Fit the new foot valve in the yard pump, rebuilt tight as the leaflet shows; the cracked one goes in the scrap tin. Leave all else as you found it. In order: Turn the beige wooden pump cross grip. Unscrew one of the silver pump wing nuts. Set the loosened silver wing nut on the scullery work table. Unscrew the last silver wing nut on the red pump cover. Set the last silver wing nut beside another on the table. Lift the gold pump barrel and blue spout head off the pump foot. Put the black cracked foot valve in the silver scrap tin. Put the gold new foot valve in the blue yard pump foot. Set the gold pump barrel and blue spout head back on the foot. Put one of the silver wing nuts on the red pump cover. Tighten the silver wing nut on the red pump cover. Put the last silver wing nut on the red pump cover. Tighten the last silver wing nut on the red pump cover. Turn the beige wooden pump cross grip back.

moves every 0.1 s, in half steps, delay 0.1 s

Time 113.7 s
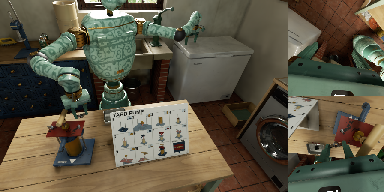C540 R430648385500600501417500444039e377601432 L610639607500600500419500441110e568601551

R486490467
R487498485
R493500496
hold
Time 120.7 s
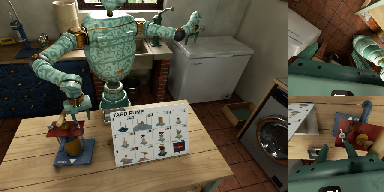C540 R432657388500600499412499453052e375605433 L610639607500600500419500441110e568601551

R543500496502492499500
R539498476500492500500
R529498464500492500500
R512498457500492500500
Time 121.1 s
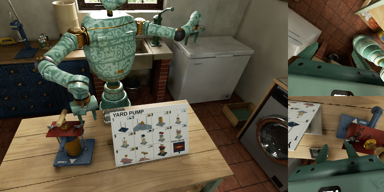C540 R439657385500600500415500448052e381606431 L610639607500600500419500441110e568601551

R496500457500492500500
R478500467498492499500
R463498482498494499500
R454500501498494501500
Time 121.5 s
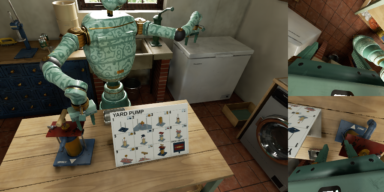C540 R437657377501600500418500443051e387606430 L610639607500600500419499441110e568601551

R453500516498492501500
R460500533498492501500
R469500544501492502500
R487500550501494502500
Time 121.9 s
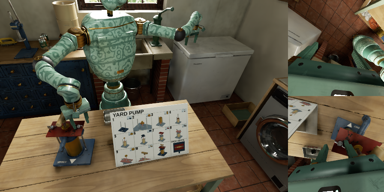C540 R429658383500600499421500438052e376606432 L610639607500600500419499441110e568601551

R507500546502494499500
R526500532502492499500
R536500516502492499500
R543500498500492500500
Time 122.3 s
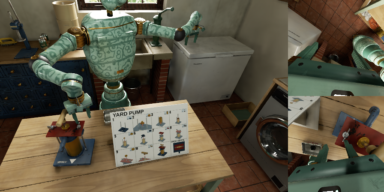C540 R433658389500600499424500435052e375607433 L610639607500600500419500441110e568601551

R540498480500492500500
R532498466500492500500e549496488
R519500459500492500500
R499500461500492500500
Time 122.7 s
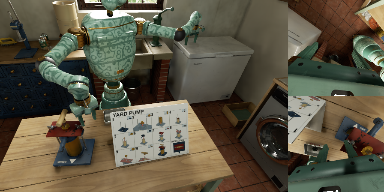C540 R439658384500600500428500431052e382607431 L610639607500600500419500441110e568601551

R480500466499494498500
R465498479498494499500
R455498490498494501500
R459500489
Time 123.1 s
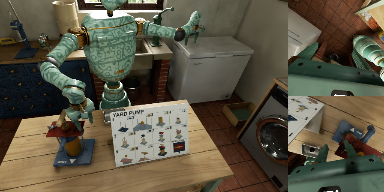C540 R434658379501600500432500427051e383607431 L610639607500600500419499441110e568601551

R467500487498498501500
R474504497
R477508507
R486506510
